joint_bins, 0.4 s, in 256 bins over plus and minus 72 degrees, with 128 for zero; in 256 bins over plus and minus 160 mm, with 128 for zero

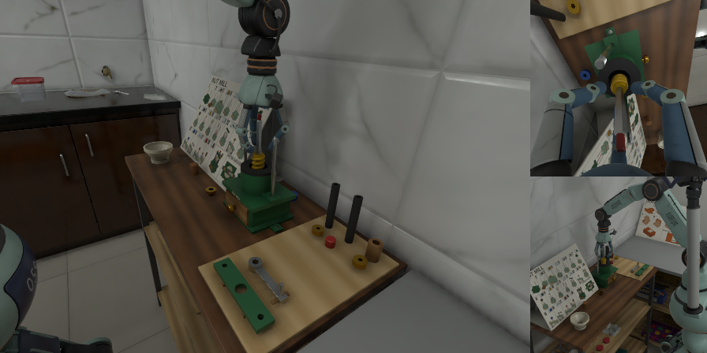R joints 1 27 94 1 51 -136, 513 -1 183, 1 1 -100, -70 71 1, 41, tips 0 -29 147, 25 14 146, -25 15 146. Torso joints 271. Base. Camera 196 -485 394, 51 73 -45, 83 -55 4

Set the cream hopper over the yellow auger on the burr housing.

125 116 120 126 148 138 190 128 106 128 146 139 128 109 139 128 128 128 128 128
